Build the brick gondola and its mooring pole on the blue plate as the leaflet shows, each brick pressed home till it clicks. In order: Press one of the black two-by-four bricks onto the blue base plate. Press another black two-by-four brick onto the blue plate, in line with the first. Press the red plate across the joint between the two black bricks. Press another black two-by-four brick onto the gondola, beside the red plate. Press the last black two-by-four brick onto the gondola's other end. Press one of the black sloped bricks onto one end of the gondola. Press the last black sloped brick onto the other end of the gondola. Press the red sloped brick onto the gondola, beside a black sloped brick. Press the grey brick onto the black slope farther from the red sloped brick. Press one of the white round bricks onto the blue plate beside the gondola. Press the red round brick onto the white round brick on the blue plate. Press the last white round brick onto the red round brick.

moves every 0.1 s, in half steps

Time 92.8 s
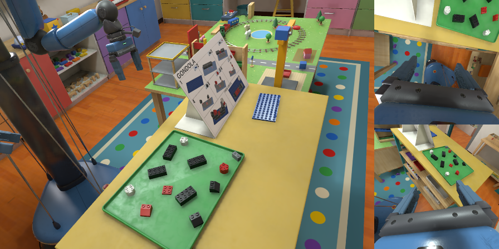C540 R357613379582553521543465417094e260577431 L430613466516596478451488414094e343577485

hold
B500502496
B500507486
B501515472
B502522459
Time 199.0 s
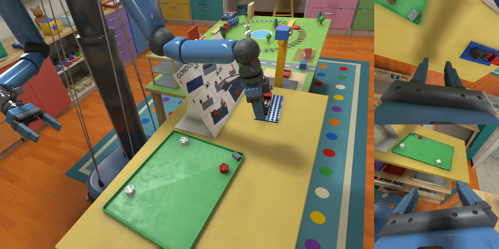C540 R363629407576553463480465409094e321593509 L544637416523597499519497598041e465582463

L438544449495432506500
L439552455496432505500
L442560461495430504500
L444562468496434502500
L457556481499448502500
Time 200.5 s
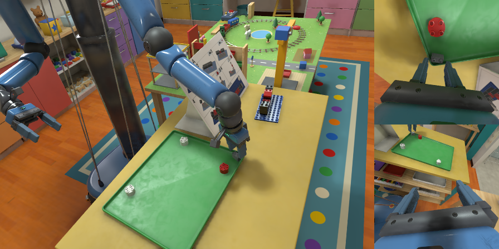C540 R363629407576553463480465409094e321593509 L524666402514598510444500583041e465577450

L501526498500502500460
L500514500
L500504500
hold
hold
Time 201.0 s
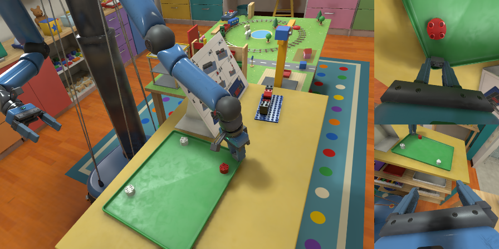C540 R363629407576553463480465409094e321593509 L524669402515598510444500583031e467575448

hold
hold
L500496500
L502488501
L506472505500498500500
L513454510500494500500
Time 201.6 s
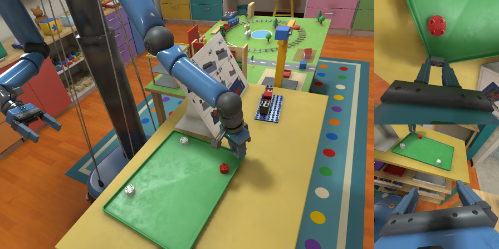C540 R363629407576553463480465409094e321593509 L525665403515598510443500582031e465576450

L528436519498488496500
L543426529495482494500
L553426539492480491500
L558430543491480488500
L560436550491480486500
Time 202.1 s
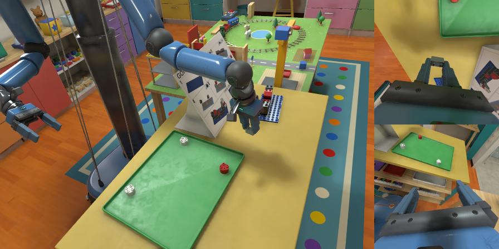C540 R363629407576553463480465409094e321593509 L536647411520598507432509573031e464581458

L560442557489480484500
L555450563491482488500
L551456573496484492500
L543468582500482500500
L539482589504480508500
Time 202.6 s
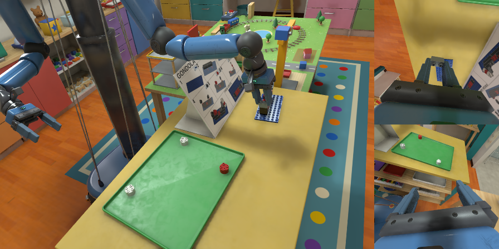C540 R363629407576553463480465409094e321593509 L552634432526596506420518557031e466583467

L535498591506480515500
L529516592507480518500
L524534588508478516500
L519548579508478513500
L513548557506482509500
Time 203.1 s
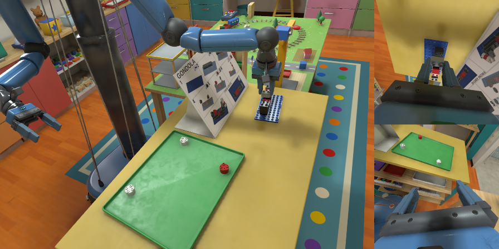C540 R363629407576553463480465409094e321593509 L559642456509598515409502540031e477578472

L506540532502488507500
L502528514
L500516503500498500500
L498508499
L500502500
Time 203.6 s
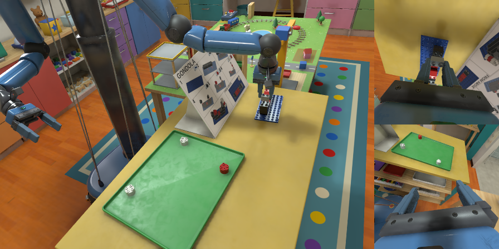C540 R363629407576553463480465409094e321593509 L559648458507598516407500537031e480576473

L500502500
hold
hold
hold
L497510500502500501500
L496522499
